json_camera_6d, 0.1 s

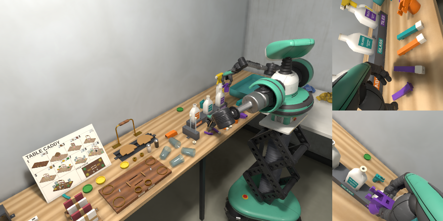R 466 -199 1815, 6 85 52, -75 -30 58, 19, tips 15 27 124, 23 61 126, 6 61 126, -10 42 56, -22 42 51. L 319 130 1729, -32 76 57, -20 53 -82, 45, tips 15 -17 124, 24 -77 125, 6 -77 126, -10 -40 66, -22 -39 60. Base. Camera 1100, -7 -85 -52
{"right": {"position": [0.466, -0.199, 1.815], "rotation": [-0.653, 0.432, -0.622, -0.754, -0.301, 0.584], "gripper": 0.019, "thumb": [0.015, 0.027, 0.124], "index": [0.023, 0.061, 0.126], "middle": [0.006, 0.061, 0.126], "ring": [-0.010, 0.042, 0.056], "little": [-0.022, 0.042, 0.051]}, "left": {"position": [0.319, 0.130, 1.729], "rotation": [0.928, 0.373, 0.018, -0.198, 0.530, -0.825], "gripper": 0.045, "thumb": [0.015, -0.017, 0.124], "index": [0.024, -0.077, 0.125], "middle": [0.006, -0.077, 0.126], "ring": [-0.010, -0.040, 0.066], "little": [-0.022, -0.039, 0.060]}, "base": [0.000, 0.000, 0.000]}

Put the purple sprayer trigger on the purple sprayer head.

{"right": {"position": [0.460, -0.232, 1.860], "rotation": [-0.696, 0.421, -0.581, -0.713, -0.318, 0.624], "gripper": 0.004, "thumb": [0.016, 0.045, 0.119], "index": [0.022, 0.052, 0.123], "middle": [0.006, 0.052, 0.122], "ring": [-0.010, 0.041, 0.056], "little": [-0.021, 0.041, 0.051]}, "left": {"position": [0.318, 0.129, 1.729], "rotation": [0.928, 0.373, 0.018, -0.197, 0.530, -0.825], "gripper": 0.045, "thumb": [0.015, -0.017, 0.124], "index": [0.023, -0.077, 0.125], "middle": [0.006, -0.077, 0.125], "ring": [-0.010, -0.040, 0.066], "little": [-0.021, -0.039, 0.059]}, "base": [0.000, 0.000, 0.000]}
